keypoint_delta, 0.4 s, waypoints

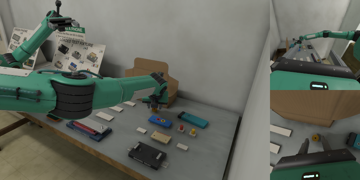R 99 478 799, 7 82 56, 99 0 -13, 43. L -344 137 998, 56 8 -82, -83 2 -56, 110. Camera 517, 0 44 90, 100 -1 0

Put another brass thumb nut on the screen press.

R501516512502499499502499499 L500500500500500500500499500
